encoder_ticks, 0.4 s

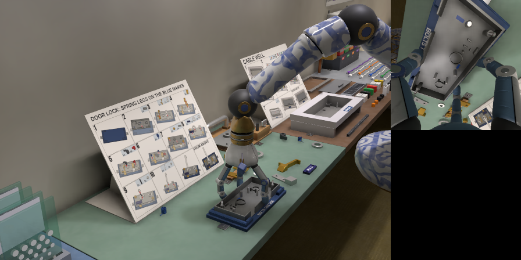R joints -50 52 -17 81 18 49 37, 485 348 853, 0 0 -100, 99 -16 0, 98, tips 0 -72 145, 39 27 147, -43 27 148. Torso joints 549. Base. Camera 143 1299 1426, 42 -83 -36, -90 -44 -2
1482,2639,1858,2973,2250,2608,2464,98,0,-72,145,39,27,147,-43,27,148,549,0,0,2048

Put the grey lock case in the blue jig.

1483,2640,1859,2972,2250,2608,2463,110,0,-78,145,48,32,147,-51,32,147,549,0,0,2048
